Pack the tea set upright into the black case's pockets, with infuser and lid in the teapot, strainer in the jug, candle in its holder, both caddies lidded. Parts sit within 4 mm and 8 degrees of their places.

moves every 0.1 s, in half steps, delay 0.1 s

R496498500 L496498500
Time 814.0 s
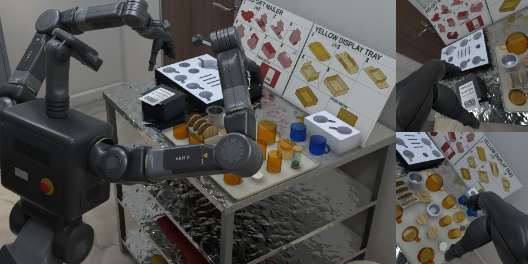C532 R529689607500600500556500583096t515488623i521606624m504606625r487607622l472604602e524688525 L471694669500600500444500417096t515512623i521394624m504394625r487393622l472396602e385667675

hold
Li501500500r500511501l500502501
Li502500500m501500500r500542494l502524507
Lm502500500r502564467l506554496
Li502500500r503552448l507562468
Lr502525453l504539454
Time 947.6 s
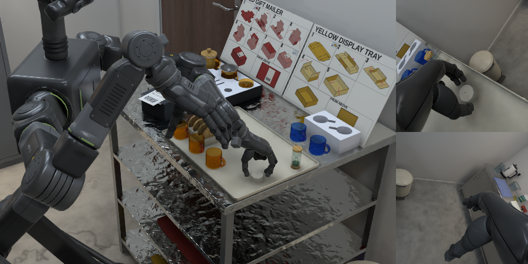C532 R499654494500600500599500487096t515488623i521606624m504606625r487607622l472604602e430661465 L545751594500600500401500490047t515484625i524422625m506423625r490459566l479461559e493699666

hold
hold
Lt500496500i500504500m501504500
Lt500494500i500505500m501505500
Li500505500m500505500
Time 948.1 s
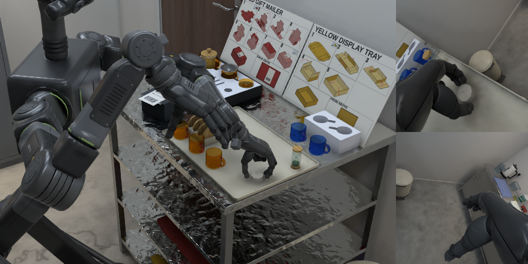C532 R499654494500600500599500487096t515488623i521606624m504606625r487607622l472604602e430661465 L545752593500600500401500490043t515482625i524424626m506424625r490459566l479461559e493700666

Lt500495500i500505500m500505500
Lt500495500i500505500m500505500
Lt500495500i500505500m500505500
Lt500498499i500501499m500501499
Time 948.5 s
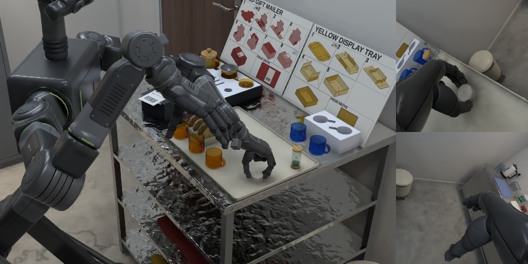C532 R499654494500600500599500487096t515488623i521606624m504606625r487607622l472604602e430661465 L545752593500600500401500490033t515478625i524430626m507430626r490459566l479461559e493700666

Lt500493498i500502499m500502499r500500499l500500499
L498492504t500491498i499503499m500503499r500500497l500500497
L500474506l501500497
L499452516m500504499r500500497
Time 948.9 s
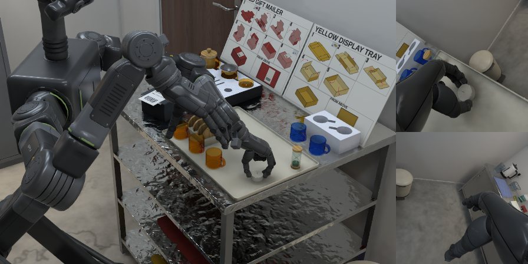C532 R499654494500600500599500487096t515488623i521606624m504606625r487607622l472604602e430661465 L545750594500600500401500490032t515477624i524430625m507429626r490459563l479461557e493699667

L500436542t501493499r500500497l501499498e500468538
L501434568l500500498e496462560
L502446590r500500497l500500498e485468577
L500462602r499500497l500500498e474478585
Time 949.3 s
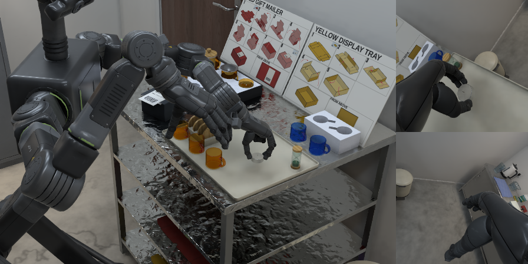C532 R499654494500600500599500487096t515488623i521606624m504606625r487607622l472604602e430661465 L545738604501600500401501490032t515477624i523430625m507429625r491459561l479460555e493694674

L501478608500500502500e466486587
L501486608e460490584
L501494610r500499499l500499499e455490582
L501496608e451492576
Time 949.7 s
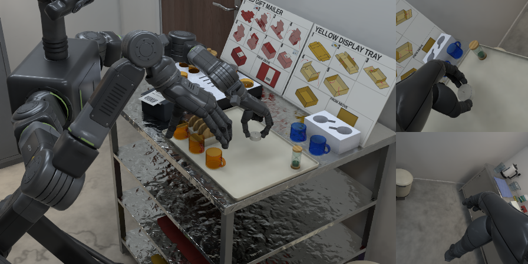C532 R499654495500600500599500487096t515488623i521606624m504606625r487607622l472604602e430661465 L546734629500600500401500490032t515477625i523430625m507429625r490459558l479460553e483690697

L501498610e445490576
L501498610e445488568
L501498610e441488564
L501498608e442484558
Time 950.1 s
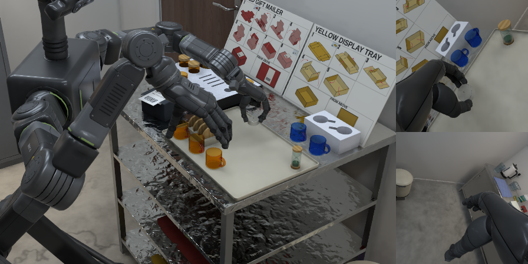C532 R499654495500600500599500487096t515488623i521606624m504606625r487607622l472604602e430661465 L546734652500600500401500490032t515477625i523430625m507429625r490459558l478459552e471688711

L501498608
L501498608
L503498608
L503498610
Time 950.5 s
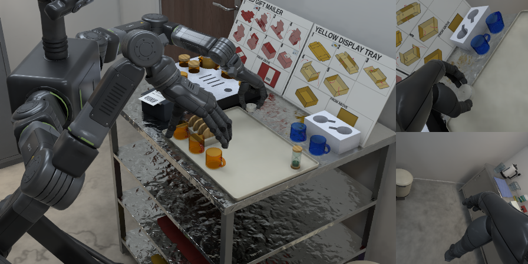C532 R499654495500600500599500487096t515488623i521606624m504606625r487607622l472604602e430661465 L546734675500600500401500490032t515477625i523430625m507429625r490459558l478459552e459685721

L501498608
L501498610
L501498610
L502498606
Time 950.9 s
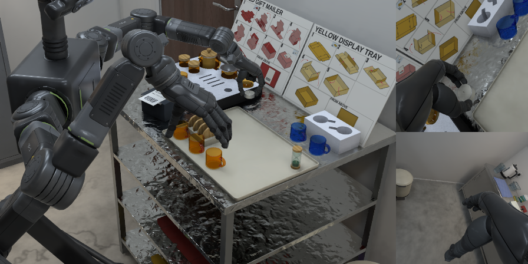C532 R499654495500600500599500487096t515488623i521606624m504606625r487607622l472604602e430661465 L546734696500600500401500490032t515477625i523430625m507429625r490459558l478459552e451683725

L502498606
L502500602
L504504598
L502506592
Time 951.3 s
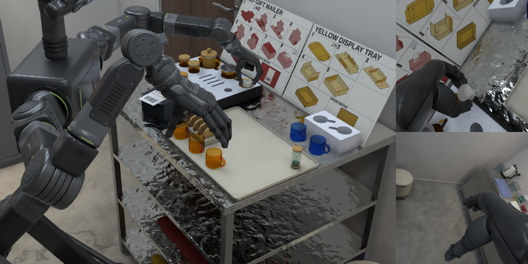C532 R499654495500600500599500487096t515488623i521606624m504606625r487607622l472604602e430661465 L547735720500600500401500490032t515477625i523430625m507429625r490459558l478459552e445682728

L501510572
L500510546
L501506522
hold
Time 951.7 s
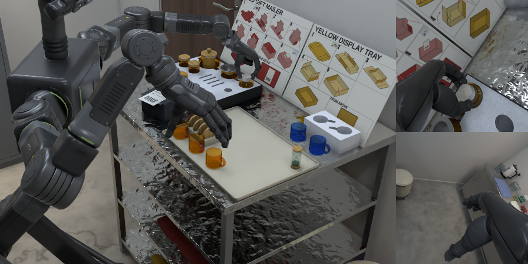C532 R499654495500600500599500487096t515488623i521606624m504606625r487607622l472604602e430661465 L547737732500600500401500490032t515477625i523430625m507429625r490459558l478459552e445682728

hold
hold
hold
L498498498
L498498496
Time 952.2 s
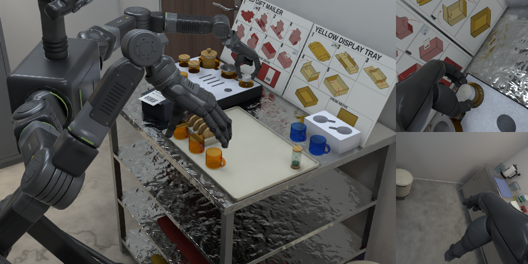C532 R499654495500600500599500487096t515488623i521606624m504606625r487607622l472604602e430661465 L547737732500600500401500490032t515477625i523430625m507429625r490459558l478459552e445682728

hold
hold
L498504496
L498510496502500500500
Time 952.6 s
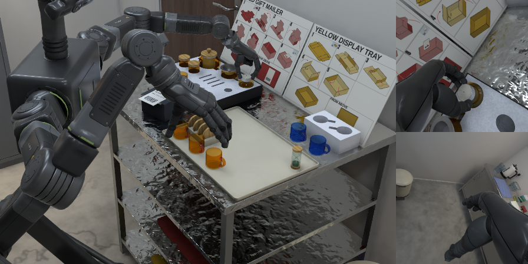C532 R499654495500600500599500487096t515488623i521606624m504606625r487607622l472604602e430661465 L547738731500600500401500490032t515477625i523430625m507429625r490459558l478459552e445683728

L498514498
L498512498
hold
L500500498
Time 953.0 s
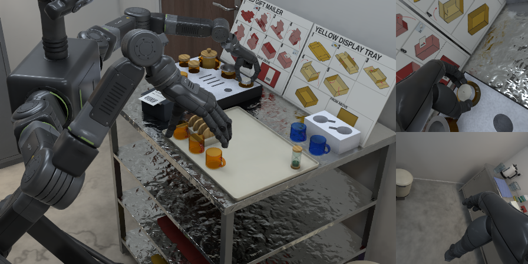C532 R499654495500600500599500487096t515488623i521606624m504606625r487607622l472604602e430661465 L547741731500600501401500490032t515477625i523430625m507429625r490459558l478459552e445683728

hold
hold
L498498500t500495499i500503500r500499500
L498500500t500498500i500501500m500501500
Lt500501500i500499500m500499500r500501500
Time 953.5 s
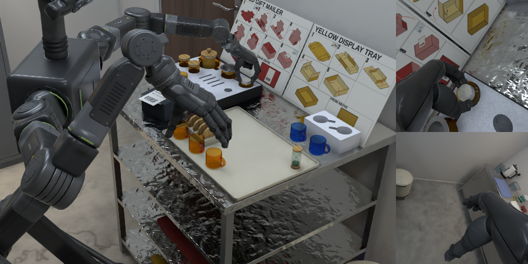C532 R499654495500600500599500487096t515488623i521606624m504606625r487607622l472604602e430661465 L547741731500600501401500490032t515477625i524430626m507429625r490458558l478459552e445683728

Lt500501500i500498500m500498500r500501500
Lt500502500i500497500m500498500
Lt500502500i500497500m500497500
L500494498t500506500i500493500m500494500r500500501l500500501
